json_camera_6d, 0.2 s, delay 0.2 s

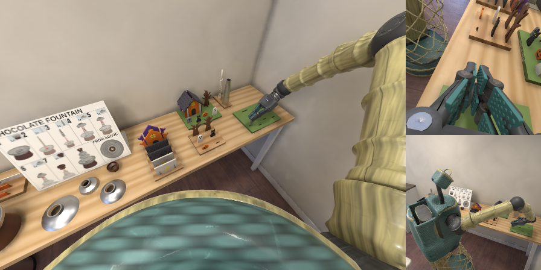R 292 -105 858, -70 68 22, -49 -68 54, 5. Base. Head -1 51. Camera 696, 0 -62 -78
{"arm": {"position": [0.292, -0.105, 0.858], "rotation": [-0.521, -0.269, -0.810, -0.491, -0.682, 0.542], "gripper": 0.005}, "base": [0.000, 0.000, 0.000], "head": [-0.016, 0.895]}

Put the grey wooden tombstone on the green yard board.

{"arm": {"position": [0.294, -0.102, 0.863], "rotation": [-0.527, -0.267, -0.807, -0.491, -0.680, 0.545], "gripper": 0.000}, "base": [0.000, 0.000, 0.000], "head": [-0.016, 0.895]}
